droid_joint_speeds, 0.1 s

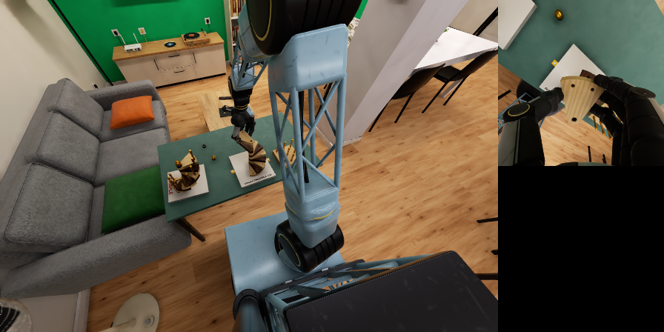R joints -15 22 -10 116 5 41 45, 628 58 997, 3 -1 -100, 73 -69 3, 61, tips 0 -42 175, 30 31 177, 0 42 178, -30 28 177. Torso joints 499. Base. Camera 9 185 1638, 54 -14 -83, -25 -97 0

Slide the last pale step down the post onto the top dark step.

[0.00, 0.02, 0.00, -0.02, 0.00, 0.01, 0.00, 0.70, 0.000, 0.000, 0.000, 0.000, 0.000, 0.000, 0.000, 0.000, 0.000, 0.000, 0.000, 0.000, 0.000, 0.000, 0.000, 0.00]
